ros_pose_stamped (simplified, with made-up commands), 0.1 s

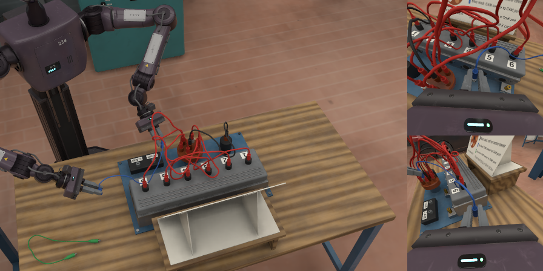R 600 -175 183, 61 63 -47, 71 -70 -1, 12. L 581 146 188, 79 -11 -60, -14 -99 0, 12. Base. Camera 1548 -531 1590, -47 45 -76, 68 73 1
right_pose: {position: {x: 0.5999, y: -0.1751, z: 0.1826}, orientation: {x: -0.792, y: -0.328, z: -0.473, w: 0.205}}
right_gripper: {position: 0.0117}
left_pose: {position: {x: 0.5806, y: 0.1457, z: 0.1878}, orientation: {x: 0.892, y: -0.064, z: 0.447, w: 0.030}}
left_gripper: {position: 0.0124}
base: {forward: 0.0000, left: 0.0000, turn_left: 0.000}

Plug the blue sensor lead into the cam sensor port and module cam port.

right_pose: {position: {x: 0.6046, y: -0.1781, z: 0.1811}, orientation: {x: -0.788, y: -0.326, z: -0.481, w: 0.201}}
right_gripper: {position: 0.0005}
left_pose: {position: {x: 0.5893, y: 0.1461, z: 0.1577}, orientation: {x: 0.876, y: -0.041, z: 0.480, w: 0.021}}
left_gripper: {position: 0.0000}
base: {forward: 0.0000, left: 0.0001, turn_left: 0.000}
